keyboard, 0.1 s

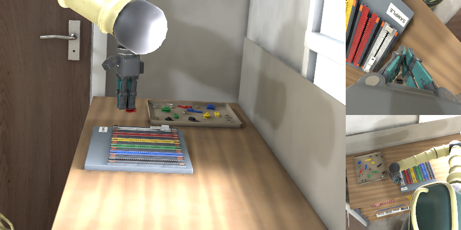R -117 426 1722, 1 100 1, -39 -1 92, 6. Base. Camera 509, 2 26 97, 100 -6 0

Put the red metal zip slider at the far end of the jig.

> a15 f2 s23 e5 x6
